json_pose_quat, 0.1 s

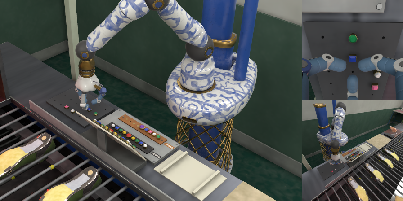R 350 -347 30, -3 -4 -100, 67 -74 1, 22, tips 0 -20 132, 17 9 132, -16 10 132. Base. Camera 1563 471 1068, -75 -34 -57, -42 91 2
{"arm": {"position": [0.350, -0.347, 0.030], "rotation": [0.014, 0.932, 0.361, -0.020], "gripper": 0.022, "thumb": [0.000, -0.020, 0.132], "index": [0.017, 0.009, 0.132], "middle": [-0.016, 0.010, 0.132]}, "base": [0.000, 0.000, 0.000]}

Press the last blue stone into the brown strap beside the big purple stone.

{"arm": {"position": [0.350, -0.345, 0.021], "rotation": [0.015, 0.933, 0.360, -0.021], "gripper": 0.023, "thumb": [0.000, -0.019, 0.132], "index": [0.016, 0.010, 0.132], "middle": [-0.017, 0.010, 0.133]}}
